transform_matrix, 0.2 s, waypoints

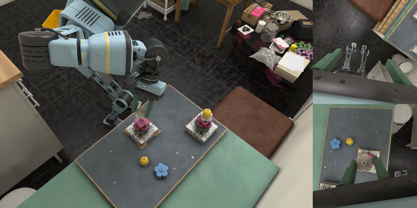R 435 -454 164, 0 -45 -89, -100 1 0, 41. L 431 -34 345, 0 0 -100, 0 -100 0, 110. Base. Camera 648 -824 835, -22 52 -83, 90 42 2
right matrix: -0.010 -1.000 -0.002 0.435 -0.891 0.010 -0.454 -0.454 0.454 -0.003 -0.891 0.164; gripper: 0.041
left matrix: 1.000 0.000 0.000 0.431 0.000 -1.000 0.000 -0.034 0.000 0.000 -1.000 0.345; gripper: 0.110
base: 0.000 0.000 0.000

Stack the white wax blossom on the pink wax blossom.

right matrix: -0.010 -1.000 -0.003 0.435 -0.892 0.010 -0.452 -0.454 0.452 -0.002 -0.892 0.137; gripper: 0.031
left matrix: 1.000 0.000 0.000 0.431 0.000 -1.000 0.000 -0.035 0.000 0.000 -1.000 0.345
